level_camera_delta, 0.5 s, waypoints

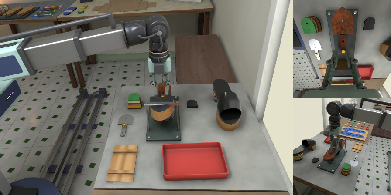R 10 501 759, 0 100 0, 100 0 -7, 25. Camera 1386, -5 57 82, 100 8 0

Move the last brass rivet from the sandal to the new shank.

R504517500500500500500
